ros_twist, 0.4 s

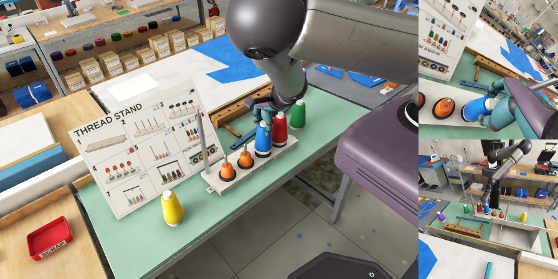R 457 100 132, 0 1 -100, 98 -18 0, 38, tips 15 18 124, 24 71 125, 6 72 125, -11 43 56, -22 42 51. Base. Camera -110 528 690, 71 -29 -64, -46 -88 -11

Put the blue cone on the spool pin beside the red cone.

twist: {linear: {x: 0.000, y: 0.001, z: -0.013}, angular: {x: 0.00, y: 0.00, z: 0.00}}
gripper: {position: 0.023}
thumb: {thumb_x: 0.000, thumb_y: 0.000, thumb_z: 0.000}
index: {index_x: 0.000, index_y: 0.000, index_z: 0.000}
middle: {middle_x: 0.000, middle_y: 0.000, middle_z: 0.000}
ring: {ring_x: 0.000, ring_y: 0.000, ring_z: 0.000}
little: {little_x: 0.000, little_y: 0.000, little_z: 0.000}
cmd_vel: {linear: {x: 0.000, y: 0.000}, angular: {z: 0.000}}
